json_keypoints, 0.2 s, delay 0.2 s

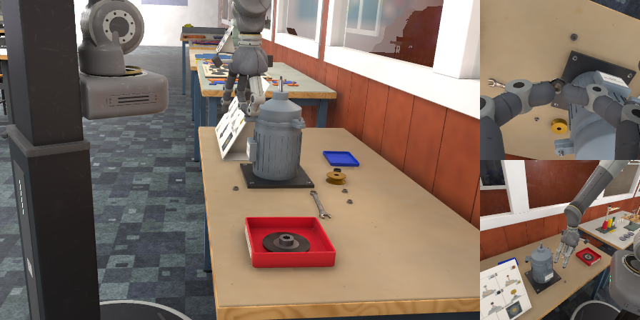R 399 -59 231, 0 -1 -100, 23 97 -1, 5, tips 0 -17 159, 30 95 176, 0 11 160, -30 95 176. Base. Camera -317 -1035 488, 55 77 -31, 82 -57 4
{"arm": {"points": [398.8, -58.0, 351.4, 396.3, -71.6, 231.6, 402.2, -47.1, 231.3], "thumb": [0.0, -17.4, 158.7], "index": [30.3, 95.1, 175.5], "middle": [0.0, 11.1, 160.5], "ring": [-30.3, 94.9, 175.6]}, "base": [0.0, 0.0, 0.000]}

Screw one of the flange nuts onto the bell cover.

{"arm": {"points": [450.7, 17.7, 371.3, 449.2, 7.6, 251.3, 453.1, 27.5, 251.3], "thumb": [0.0, -11.5, 155.5], "index": [30.3, 95.2, 175.4], "middle": [0.0, 2.2, 155.6], "ring": [-30.3, 95.0, 175.5]}}
